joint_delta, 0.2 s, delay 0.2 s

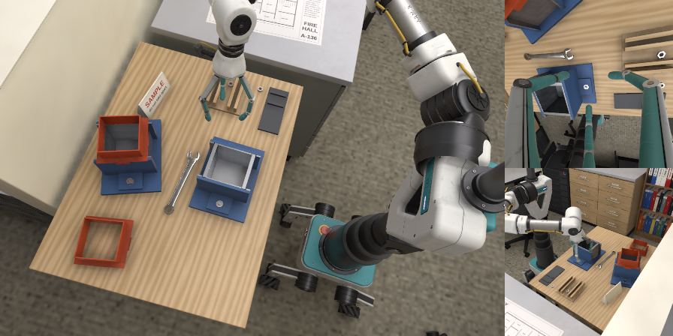R joints 112 48 -106 91 -70 78 -15, 570 -146 155, -2 22 -97, -58 -80 -17, 89, tips 0 -51 200, 44 25 199, -44 26 200. Torso joints 260. Base. Camera 421 319 987, 2 -37 -93, -95 -31 10

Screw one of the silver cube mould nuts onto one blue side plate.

R446593495413565482433501t500500500i500500500m500500500 T503 B500500500
